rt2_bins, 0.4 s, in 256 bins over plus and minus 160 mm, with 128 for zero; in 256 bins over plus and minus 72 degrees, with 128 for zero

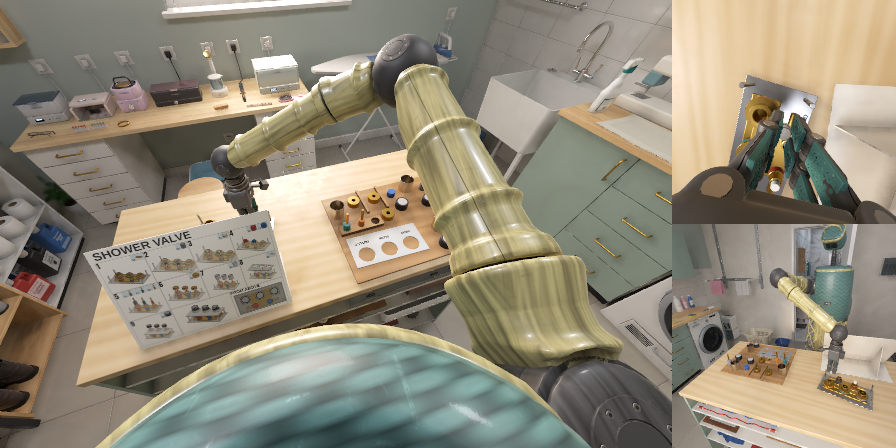R 747 99 966, 0 -2 -100, -98 19 0, 13. Base. Head -16 50. Camera 124 -21 1616, 61 -18 -77, -27 -96 0

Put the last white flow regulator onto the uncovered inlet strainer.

0 118 161 114 128 128 137 233 128 128 128 128 128
